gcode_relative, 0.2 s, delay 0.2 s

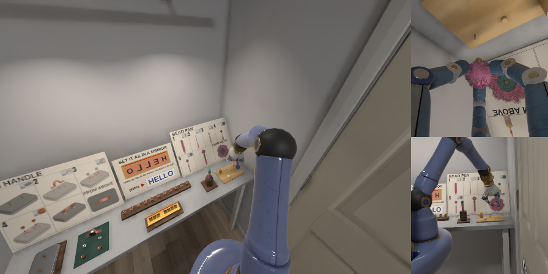R 636 -164 96, 45 -10 -89, 64 73 24, 29, tips 0 -23 146, 19 11 146, -19 11 146. Base. Camera 27 135 729, 80 -14 -58, -18 -98 0

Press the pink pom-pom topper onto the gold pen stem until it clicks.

G91 G1 X-17.9 Y30.4 Z23.9 A0.0 B0.3 C2.4 S14.0
